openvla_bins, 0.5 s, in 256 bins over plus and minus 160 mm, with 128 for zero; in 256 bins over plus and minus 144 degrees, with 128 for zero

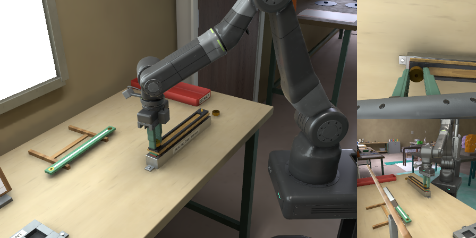R -70 68 1158, 3 87 49, 42 -45 78, 25. Base. Camera 705, -3 -87 -49

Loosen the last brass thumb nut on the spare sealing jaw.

128 128 128 128 116 121 93 128 128 128
